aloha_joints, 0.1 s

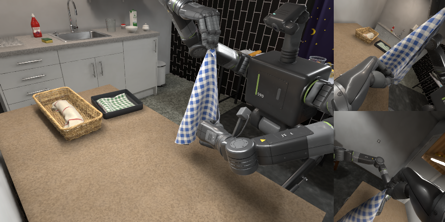R joints 119 3 -45 34 123 -102 -44, 495 34 461, -18 39 -90, -23 88 42, 0, tips 13 40 125, 21 48 125, 4 49 126, -13 47 122, -28 49 110. L joints 118 37 -128 75 13 72 153, 490 92 204, -75 -58 -32, -61 79 0, 0, tips 12 -39 125, 20 -51 126, 4 -48 126, -13 -47 122, -28 -49 109. Torso joints 196. Base. Camera 937 552 603, -42 -76 -50, -88 47 4
[2.058, 0.650, -2.232, 1.300, 0.230, 1.254, 2.668, 0.00, 0.012, -0.039, 0.125, 0.020, -0.051, 0.126, 0.004, -0.048, 0.126, -0.013, -0.047, 0.122, -0.028, -0.049, 0.109, 2.079, 0.049, -0.782, 0.591, 2.155, -1.773, -0.766, 0.00, 0.013, 0.040, 0.125, 0.021, 0.048, 0.125, 0.004, 0.049, 0.126, -0.013, 0.047, 0.122, -0.028, 0.049, 0.110, 0.196, 0.000, 0.000, 0.000]

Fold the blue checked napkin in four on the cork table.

[2.092, 0.677, -2.245, 1.308, 0.202, 1.245, 2.667, 0.00, 0.016, -0.058, 0.119, 0.020, -0.039, 0.122, 0.004, -0.043, 0.124, -0.013, -0.047, 0.122, -0.028, -0.049, 0.109, 2.059, 0.090, -0.788, 0.707, 2.136, -1.705, -0.663, 0.00, 0.017, 0.057, 0.119, 0.020, 0.039, 0.122, 0.005, 0.043, 0.123, -0.013, 0.047, 0.122, -0.028, 0.049, 0.110, 0.196, 0.000, 0.000, 0.000]
